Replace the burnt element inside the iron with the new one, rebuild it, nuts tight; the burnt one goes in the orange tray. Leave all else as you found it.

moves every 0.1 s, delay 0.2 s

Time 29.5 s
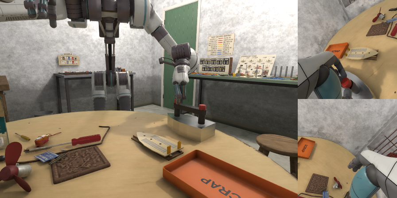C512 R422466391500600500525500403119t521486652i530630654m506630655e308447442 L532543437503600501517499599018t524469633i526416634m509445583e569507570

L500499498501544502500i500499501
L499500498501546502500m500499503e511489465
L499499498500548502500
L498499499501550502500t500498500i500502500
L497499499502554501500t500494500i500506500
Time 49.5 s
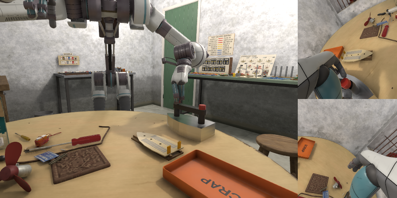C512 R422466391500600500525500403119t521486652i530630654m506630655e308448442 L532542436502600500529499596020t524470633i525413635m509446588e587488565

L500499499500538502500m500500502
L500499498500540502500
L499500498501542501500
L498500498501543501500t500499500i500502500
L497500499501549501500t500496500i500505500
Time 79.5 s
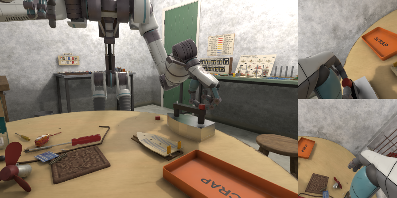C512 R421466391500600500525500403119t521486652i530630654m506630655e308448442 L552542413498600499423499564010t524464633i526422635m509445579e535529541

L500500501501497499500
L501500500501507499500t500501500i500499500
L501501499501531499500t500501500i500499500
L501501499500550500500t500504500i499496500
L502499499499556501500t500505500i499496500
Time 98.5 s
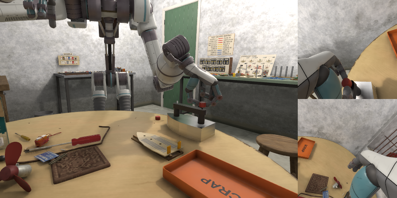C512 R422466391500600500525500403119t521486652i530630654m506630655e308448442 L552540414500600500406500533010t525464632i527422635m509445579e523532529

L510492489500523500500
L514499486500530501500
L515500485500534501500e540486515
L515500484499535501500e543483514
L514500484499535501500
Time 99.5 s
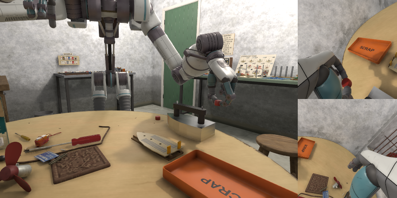C512 R422466391500600500525500403119t521486652i530630654m506630655e308448442 L564535400501600501478499598010t525464632i527422635m509445579e555518534

L513527486499531502500
L510541489499524502500
L507548494499514501500e493503491
L502552498500506501500
L500550500500502500500
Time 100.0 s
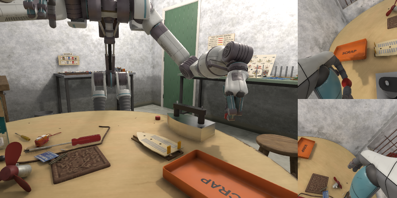C512 R422466391500600500525500403119t521486652i530630654m506630655e308448442 L570549393500600500531500595010t525464632i527422635m509445579e566507528

L500541501t500498499i500503499
L500529501t500501500i500501500
L499517500i500499500
Lt500501500
Lt500501500i500498500
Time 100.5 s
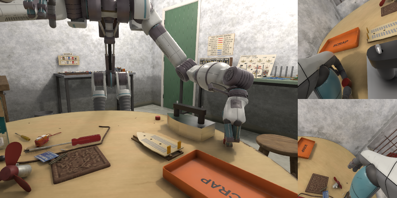C512 R422466391500600500525500403119t521486652i530630654m506630655e308448442 L570570393500600501534499594011t525465633i526421636m509445579e560512526

Lt500502500i500498500
Lt500506501i499493500m500500501
Lt500506500i499492500m500501507
L501497500t500502500
L501488500t500502500i499493501m500501508
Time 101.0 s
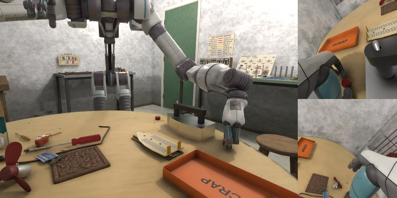C512 R422466391500600500525500403119t521486652i530630654m506630655e308448442 L570571393500600500534500594018t524469633i526418634m509445580e560512526

L500475499t500500501i499498500m500500506
L500461499i499500500m500500506
L500452499t500499500i500502500
L500448499
L498449502500501501500
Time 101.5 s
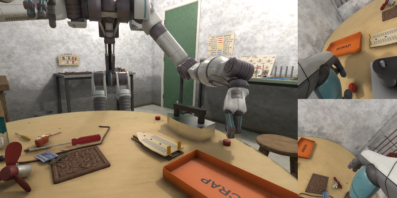C512 R422466391500600500525500403119t521486652i530630654m506630655e308448442 L570558393501600500534500594022t524471634i525411635m509446591e563510527

L492452508500504501500m500500501
L485461516500508501500
L474478527500513501500
L467493536501517500500e504502523
L463500539501519500500
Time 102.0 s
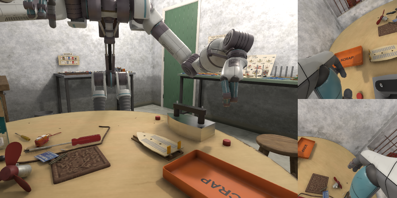C512 R422466391500600500525500403119t521486652i530630654m506630655e308448442 L566533398500600499542501591021t524470633i525412635m509446593e570504529

L464500538501519501500
L465501536501519502500
L469501532501517501500
L477501524501512501500
L486501515501508501500
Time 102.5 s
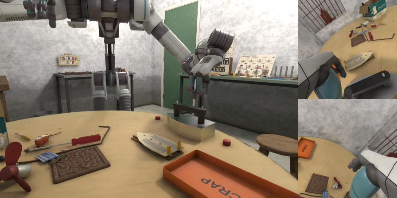C512 R422466391500600500525500403119t521486652i530630654m506630655e308448442 L547533418501600499570500571021t524470633i525412635m509446593e573505542

L494502507
hold
hold
hold
hold
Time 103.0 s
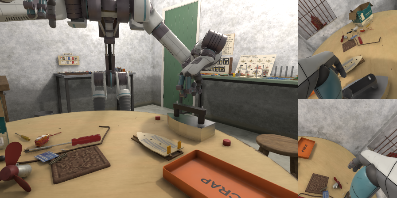C512 R422466391500600500525500403119t521486652i530630654m506630655e308448442 L542533424500600500577500564021t524470633i525412635m509446593e573504546

L499508500
L499517500
L499527501
L500531500t500499500i500502500
L499528500t500496500i501505500
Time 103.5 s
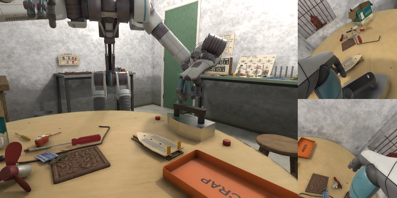C512 R422466391500600500525500403119t521486652i530630654m506630655e308448442 L541538424500600500577500564021t524470633i525412635m509446593e573505547

L500519501e492508504
L500509501t500496500i501505500e495505503
L500503500i500505500
Li500505500
Lt500503500i500501500
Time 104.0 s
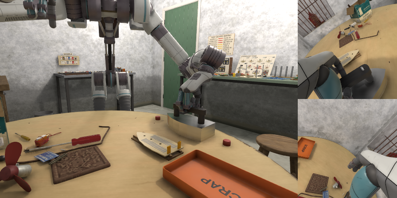C512 R422466391500600500525500403119t521486652i530630654m506630655e308448442 L541548424500600500576500564014t525466633i526418635m509446593e569509549

Lt500500499i500502499m500500499
Lt500496498i501504498m500500496
Lt500493497i501507497
Lm500500496
Lt500493498i501508497m500500496
Lm500500496
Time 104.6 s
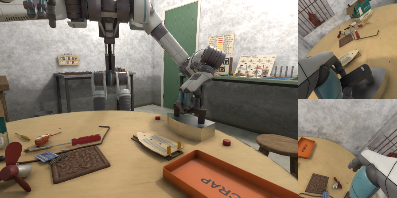C512 R422466391500600500525500403119t521486652i530630654m506630655e308448442 L541549424500600500576500564011t524465632i526421634m509446589e569509549

Lm500500496
Lm500500496
hold
L500498500m500500496
L500490500
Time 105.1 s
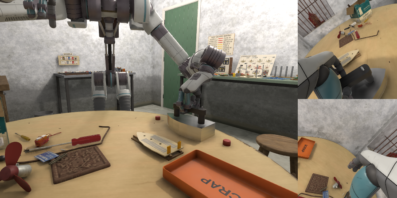C512 R422466391500600500525500403119t521486652i530630654m506630655e308448442 L541549424500600500576500564011t524464633i526421635m509446583e569509549

L500480500
L500470500m500498498
L500465500
L500462499500500501500
L501464497
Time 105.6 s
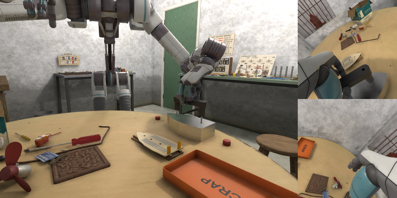C512 R422466391500600500525500403119t521486652i530630654m506630655e308448442 L541539424500600500577500564011t524464633i526421635m509445579e571507548

L505472485
L511482472
L516491460
L518498453e493496454
L518500451e490496452
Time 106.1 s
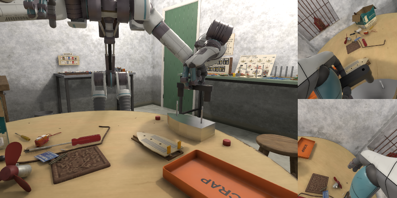C512 R422466391500600500525500403119t521486652i530630654m506630655e308448442 L545524416500600500576501564012t524464633i526421635m509444578e575502539

L518500451
L519500452
L519503452
L518508453
L517516455
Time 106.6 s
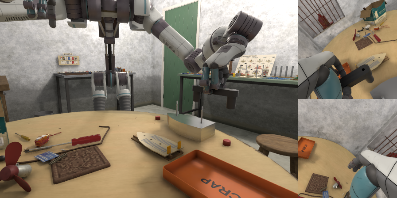C512 R422466391499600500525500403119t521486652i530630654m506630655e308448442 L554524389499600501577501564012t524464633i526421635m509444578e570498513

L515527460
L513536467
L509544478
L505549487499500498500
L502550494
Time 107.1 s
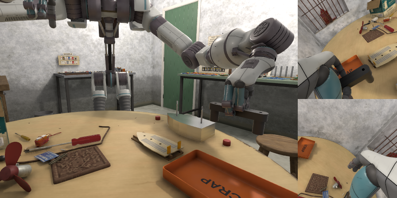C512 R422466391499600500525500403119t521486652i530630654m506630655e308448442 L563537367498600501577501564012t524464633i526421635m509444578e562490491

L501546498499500499500t501495499i501506498
L501537501t500498499i500502499
L500526502t500501500i500499500
L500512501
Lt500501500
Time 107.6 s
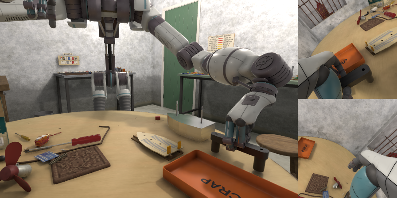C512 R422466391500600500525500403119t521486652i530630654m506630655e308448442 L564560365499600500577501564012t524465633i526421635m509444578e555491484

Lt500502500i500499500
Lt500504500i500497500
Lt500508501i499492499m500501504
Lt500506500i499493500m500502509
L500500500t500502500m500502509
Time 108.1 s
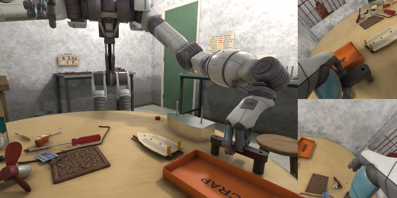C512 R422466391500600500525500403119t521486652i530630654m506630655e308448442 L563562365499600500577500564017t524468633i526418635m509444578e554492484

L500498500t500500499m500501509
L500490500t500503500i499496500m500500506
L500480499t498507506i498493505
L500467499t497510512i497490511m500499502
L500457501t497510516i497491515
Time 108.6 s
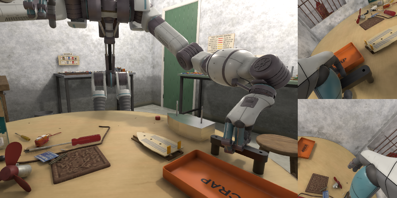C512 R422466391500600500525500403119t521486652i530630654m506630655e308448442 L563559365500600500577500564026t524474633i525410635m509446591e554492484

L498452507t499508513i499493513
L494454515t502509509i500491508
L490463528t501506504i500493504
L486475538t502504501
L483488545t501502500
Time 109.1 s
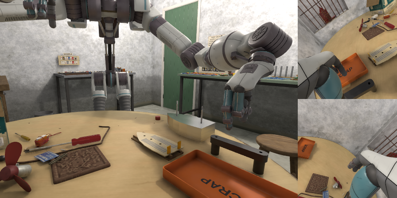C512 R422466391500600500525500403119t521486652i530630654m506630655e308448442 L562536369500600499577500564049t522489652i522394654m509445593e561491490

L482497548t501502500e514516548
L481502549t498501500
L481503549
L481503549
L482503549
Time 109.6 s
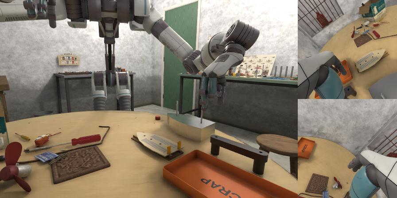C512 R422466391500600500525500403119t521486652i530630654m506630655e308448442 L552531394501600499577500564054t522492653i521391655m509445593e569500515

L483503547
L484503543
L487503533
L491502522
L496502511
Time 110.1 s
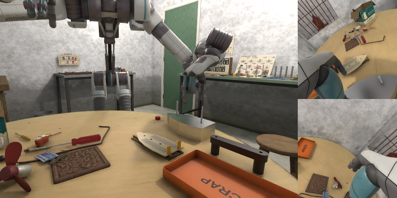C512 R422466391500600500525500403119t521486652i530630654m506630655e308448442 L543532419500600499577500564054t521492653i521391655m509445593e573504540

L499501503
L500501500500499500500
hold
hold
hold
